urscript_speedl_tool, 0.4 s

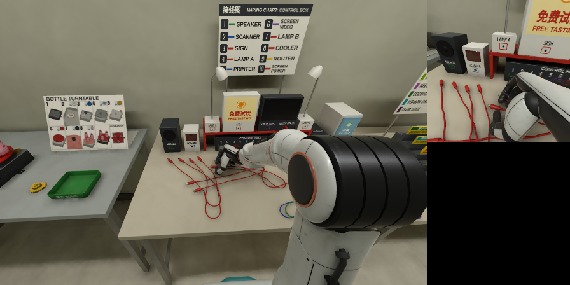R 12 610 602, -51 86 4, 8 0 100, 11, tips 25 44 155, 25 90 157, 9 62 105, -14 57 94, -30 55 85. Base. Head -3 37. Camera 622, 0 60 80, 100 0 0

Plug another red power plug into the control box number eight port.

speedl(in_tool([-0.006, -0.016, 0.009, 0.00, 0.00, 0.00]), a=5)
rq_move(235)
set_thumb([0.000, 0.000, 0.000])
set_index([0.000, 0.000, 0.000])
set_middle([0.000, 0.000, 0.000])
set_ring([0.000, 0.000, 0.000])
set_little([0.000, 0.000, 0.000])
set_base([0.000, 0.000, 0.000])
set_head([0.00, 0.00])
